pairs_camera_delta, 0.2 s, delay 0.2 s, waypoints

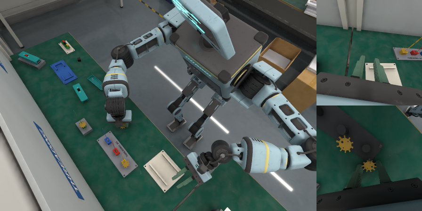R -185 100 974, -3 48 87, 100 -1 4, 35. L 76 298 741, -74 63 23, -50 -75 44, 24. Base. Camera 1702, 6 -53 -85

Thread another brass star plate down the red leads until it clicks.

R: position x=+0 y=-1 z=-1 rotation rx=-0.3 ry=-0.3 rz=+0.1 grip=-9 | L: position x=+0 y=+1 z=+0 rotation rx=-0.2 ry=-0.2 rz=-0.1 | base forward=+0 left=+0 turn_left=+0.0
